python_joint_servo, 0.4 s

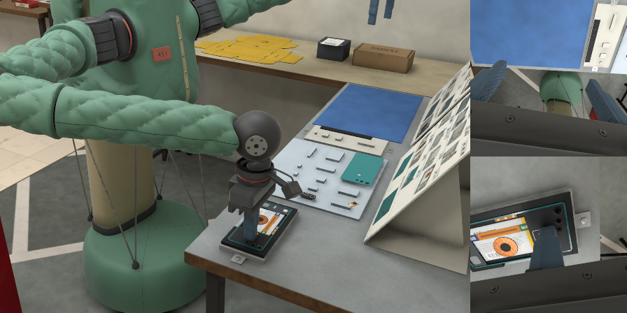R joints 100 62 -103 97 -86 85 24, 791 -457 32, 0 0 -100, 17 -99 0, 0. L joints 119 56 -95 106 -69 104 -128, 693 316 318, 0 0 -100, 0 -100 0, 110. Torso joints 490. Camera 1212 -1102 600, -52 72 -46, 80 60 3
right.servo_j([1.748, 1.088, -1.794, 1.695, -1.503, 1.491, 0.426])
right.gripper.move(0.000)
left.servo_j([2.077, 0.985, -1.652, 1.857, -1.206, 1.813, -2.236])
left.gripper.move(0.110)
torso.move(0.490)

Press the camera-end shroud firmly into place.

right.servo_j([1.729, 1.084, -1.800, 1.688, -1.508, 1.474, 0.423])
left.servo_j([2.076, 0.981, -1.653, 1.850, -1.206, 1.814, -2.239])
torso.move(0.488)
